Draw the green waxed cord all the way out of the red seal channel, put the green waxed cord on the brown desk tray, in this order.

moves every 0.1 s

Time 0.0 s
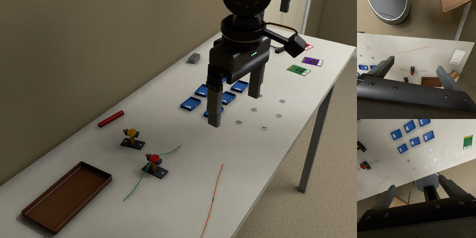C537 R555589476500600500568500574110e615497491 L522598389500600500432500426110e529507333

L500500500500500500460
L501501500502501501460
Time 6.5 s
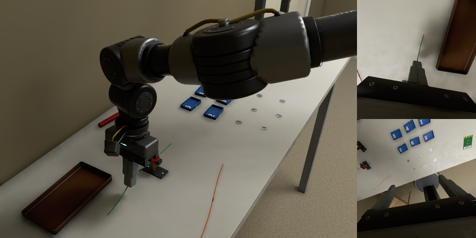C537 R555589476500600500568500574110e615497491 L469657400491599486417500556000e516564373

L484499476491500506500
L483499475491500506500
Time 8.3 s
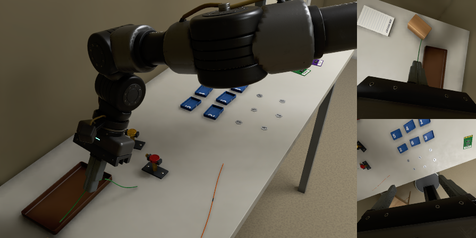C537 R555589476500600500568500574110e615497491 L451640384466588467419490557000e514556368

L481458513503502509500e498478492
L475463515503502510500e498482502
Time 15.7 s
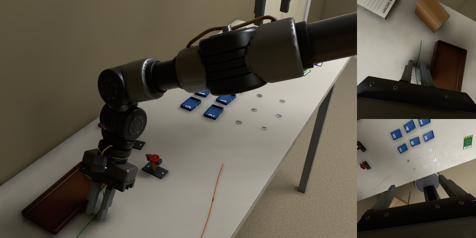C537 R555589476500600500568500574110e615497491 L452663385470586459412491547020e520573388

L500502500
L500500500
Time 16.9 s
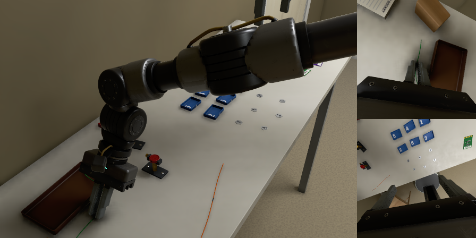C537 R555589476500600500568500574110e615497491 L452663385470586459412491547002e520573388

hold
L500499499
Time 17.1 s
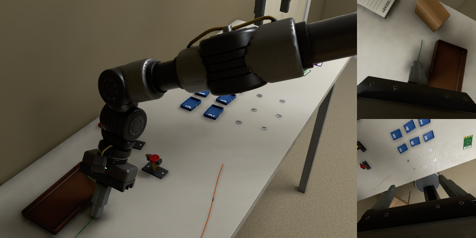C537 R555589476500600500568500574110e615497491 L452663385470586459412491547000e520573388

L499492500498502501500
L497485501496504503500
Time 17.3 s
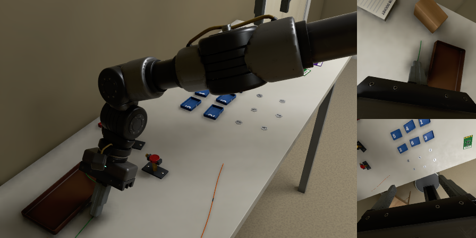C537 R555589476500600500568500574110e615497491 L452661385468585458413491549000e520572387

L494482501495506503500
L492483501495508503500
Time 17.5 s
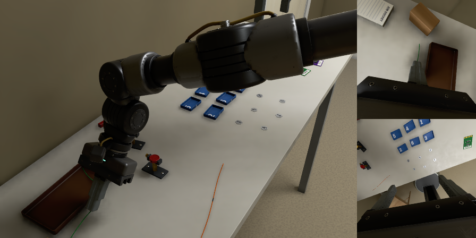C537 R555589476500600500568500574110e615497491 L450658385464583457416491553000e518570385

L492489502497510502500
L493495503499511501500
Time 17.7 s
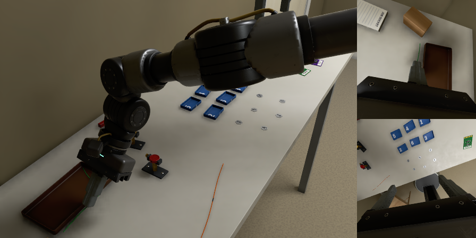C537 R555589476500600500568500574110e615497491 L449656385460581458420491560000e517568382

L493499502500511501500
L492500502500511501500
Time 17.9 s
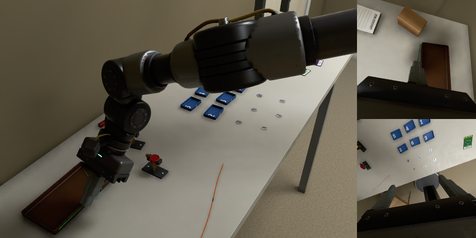C537 R555589476500600500568500574110e615497491 L447656386456581462425490566000e517566379

L492500502500512501500
L492500503500512500500
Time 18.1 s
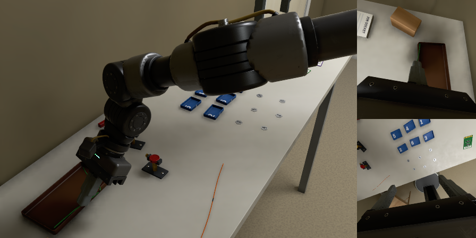C537 R555589476500600500568500574110e615497491 L445656386452581466432490572000e516566376

L492500503500512500500
L491500503500512501500
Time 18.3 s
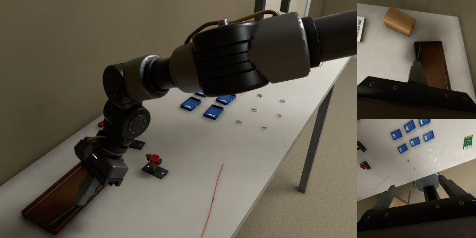C537 R555589476500600500568500574110e615497491 L444656387450581470438491578000e516565374

L491500503500512501500
L491500504500512501500
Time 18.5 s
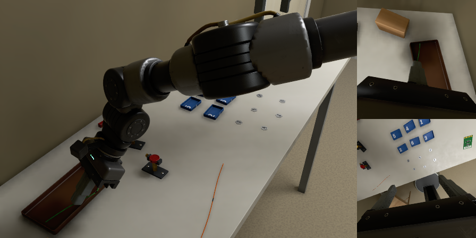C537 R555589476500600500568500574110e615497491 L442656388447581474445490583000e516564371

L491500503500512501500
L491500503500512501500
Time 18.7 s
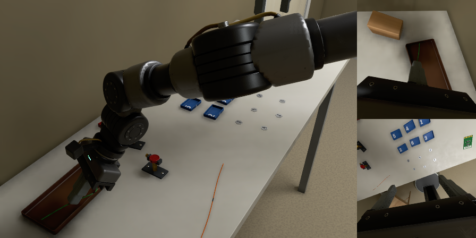C537 R555589476500600500568500574110e616497491 L440656388444580479452490587000e516564369

L491500503500512500500
L492500503500513500500
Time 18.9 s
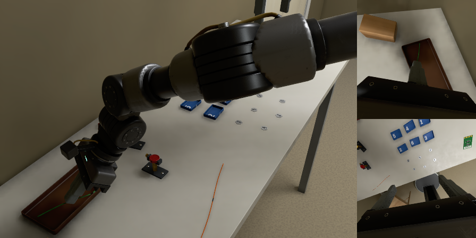C537 R555589476500600500568500574110e616497491 L438656389443580483460490591000e516564368

L492500503500513501500
L492500503500512501500
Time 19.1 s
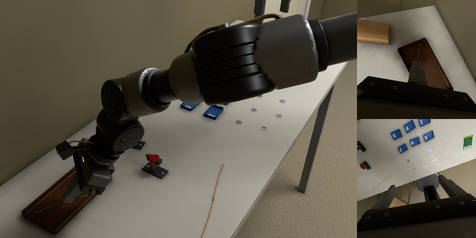C537 R555589476500600500568500574110e616497491 L436656390441580489469490595000e516563366

L493500503500510501500
L495500502500507500500
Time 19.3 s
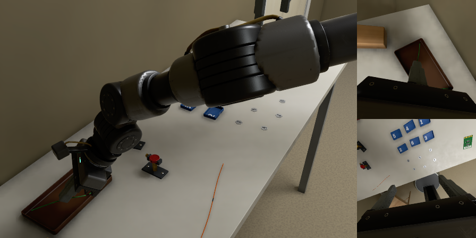C537 R555589476500600500568500574110e616497491 L435656390440579493476490596000e516563365

L498500501500504500500
hold
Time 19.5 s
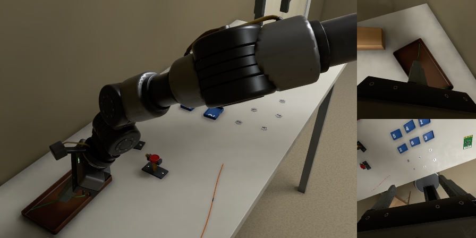C537 R555589476500600500568500574110e615497491 L434656390440580494478490597000e516563364

hold
hold
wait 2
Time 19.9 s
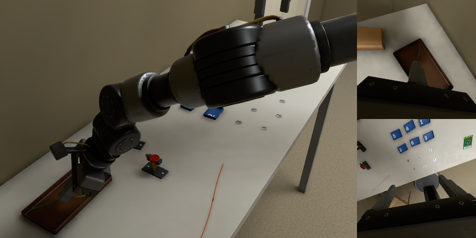C537 R555589476500600500568500574110e615497491 L434656390440579494478490597000e516563364

L498504500
L495508499
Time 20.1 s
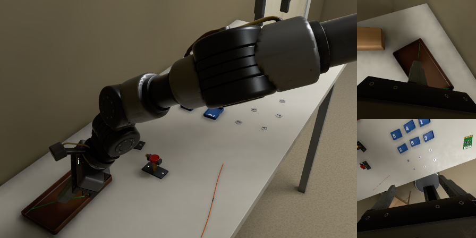C537 R555589476500600500568500574110e615497491 L434657390440580494478490597000e516564365

L492510498
L491508498
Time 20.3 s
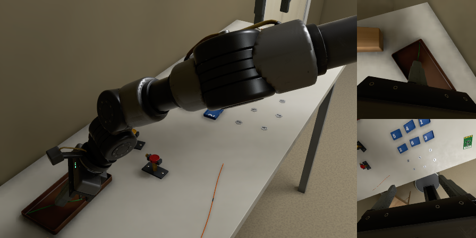C537 R555589476500600500568500574110e615497491 L432660390440580494477490597000e517566367

L495508499
L499508499
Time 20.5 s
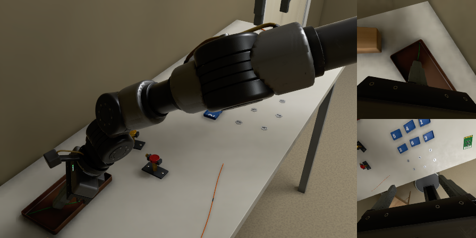C537 R555589476500600500568500574110e615497491 L431661390440580494477490597000e517568369

L501506500
hold
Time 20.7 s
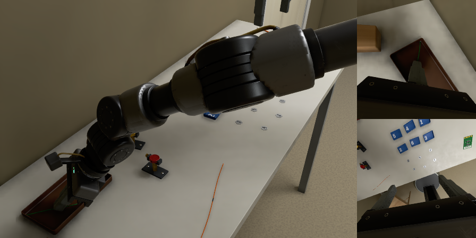C537 R555589476500600500568500574110e615497491 L431662390440580494478490597000e517569370

hold
hold
L500499500500500500526
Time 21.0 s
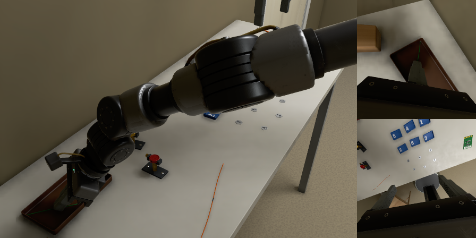C537 R555589476500600500568500574110e615497491 L431662390440579494477490597000e518570370

hold
hold
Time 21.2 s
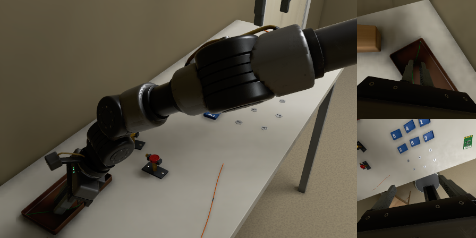C537 R555589476500600500568500574110e615497491 L431662390440580494478490597025e517569370

hold
hold
L500500500
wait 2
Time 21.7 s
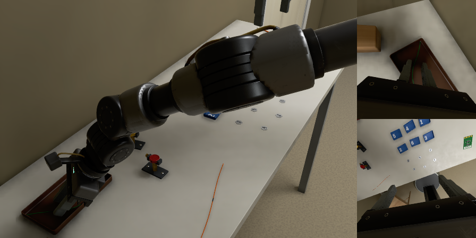C537 R555589476500600500568500574110e615497491 L431662390440580494478490597026e518570370

hold
L500492500
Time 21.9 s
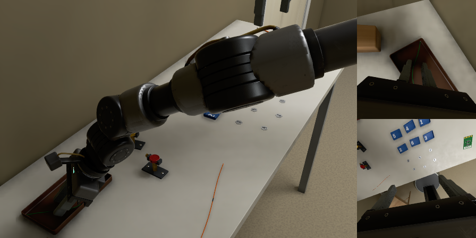C537 R555589476500600500568500574110e615497491 L431662390440580494478490597026e518570370

L501483500500500500540
L503472500500500500540
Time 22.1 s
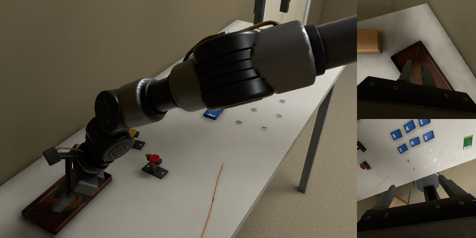C537 R555589476500600500568500574110e615497491 L431658390440580494478490597026e517567368

L506467500500500500540e495470480
L510463501500500500540
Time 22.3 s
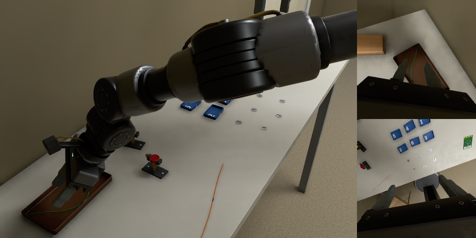C537 R555589476500600500568500574110e615497491 L432651390439579494478490597050e516561364

L514463502500500500540
L515464502500500500540
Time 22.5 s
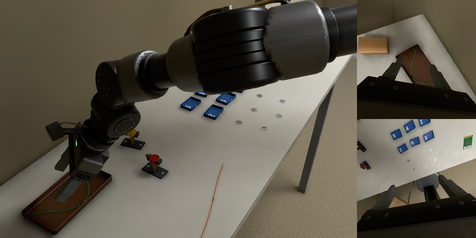C537 R555589476500600500568500574110e616497491 L436643390439579494478490597079e515554359

L514466501500500500538
L512474501
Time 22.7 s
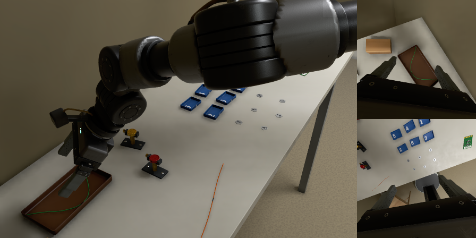C537 R555589476500600500568500574110e616497491 L439636390439579494478490597108e515550354

L508483501
L503491501
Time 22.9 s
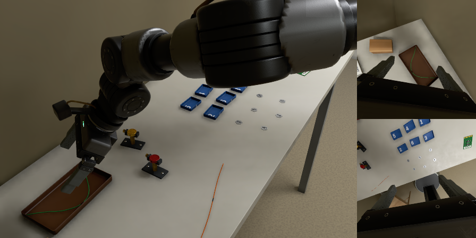C537 R555589476500600500568500574110e616497491 L440633390439579494478490597110e516548352

hold
hold
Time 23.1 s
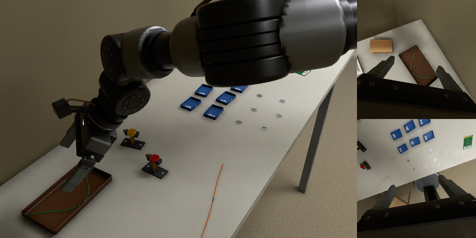C537 R555589476500600500568500574110e616497491 L440633390439579494478490597110e516547351

hold
L501500500
hold
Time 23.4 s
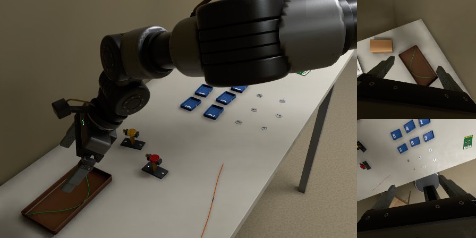C537 R555589476500600500568500574110e616497491 L440633390439579494478490597110e516547351

hold
hold
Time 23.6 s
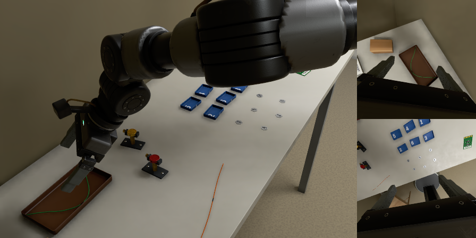C537 R555589476500600500568500574110e616497491 L440633390439579494478490597110e516547351

hold
hold
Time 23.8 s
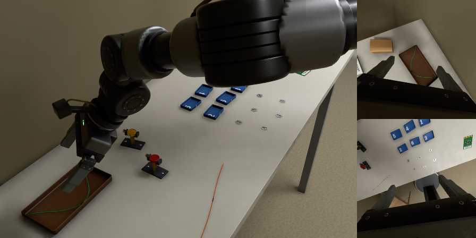C537 R555589476500600500568500574110e616497491 L440633390439579494478490597110e516547351

hold
hold
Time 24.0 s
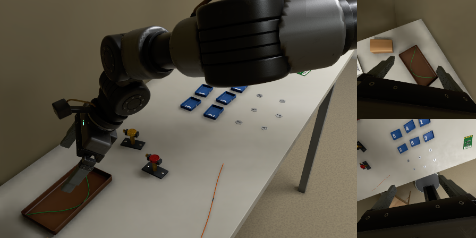C537 R555589476500600500568500574110e616497491 L440633390439579494478490597110e516547351

hold
hold
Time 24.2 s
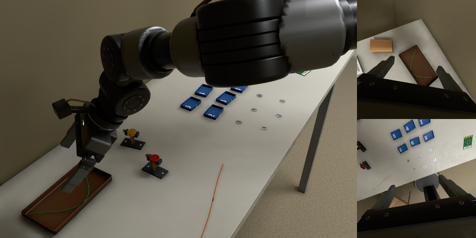C537 R555589476500600500568500574110e616497491 L440633390439579494478490597110e516547351

done
